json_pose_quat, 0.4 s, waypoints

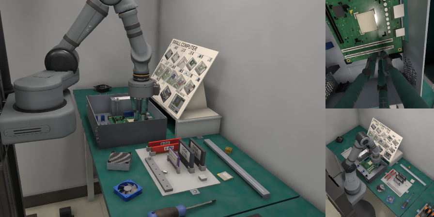R 420 90 29, 2 0 -100, 87 50 2, 17. Base. Camera 102 -867 491, 37 86 -35, 93 -37 5
{"arm": {"position": [0.420, 0.090, 0.029], "rotation": [0.011, 0.502, 0.865, 0.006], "gripper": 0.017}, "base": [0.000, 0.000, 0.000]}

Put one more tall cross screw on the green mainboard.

{"arm": {"position": [0.420, 0.092, 0.028]}}
